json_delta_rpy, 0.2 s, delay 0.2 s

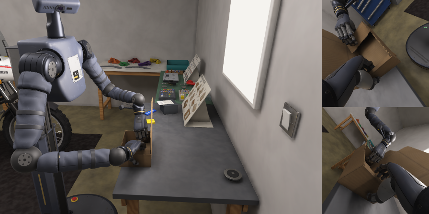R 416 -113 851, 37 44 -81, 0 88 48, 65, tips 15 8 124, 21 93 125, 4 84 125, -13 81 121, -27 80 109. L 408 96 831, 16 17 -97, -2 99 17, 4, tips 16 -38 123, 20 -57 123, 4 -57 124, -12 -57 120, -27 -61 109. Base. Camera 541 -1059 1487, -2 93 -37, 100 2 2

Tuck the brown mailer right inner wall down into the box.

{"right": {"position": {"x": -1.7, "y": -2.5, "z": -5.9}, "rotation": {"roll": -6.3, "pitch": 4.1, "yaw": 1.0}, "grip": 0.54, "thumb": {"thumb_x": -0.3, "thumb_y": 1.4, "thumb_z": 0.1}, "index": {"index_x": 0.0, "index_y": -3.3, "index_z": -0.6}, "middle": {"middle_x": -0.2, "middle_y": -2.9, "middle_z": -0.7}, "ring": {"ring_x": 0.0, "ring_y": -2.9, "ring_z": 0.1}, "little": {"little_x": -0.3, "little_y": -2.4, "little_z": -0.1}}, "left": {"grip": 0.00}}
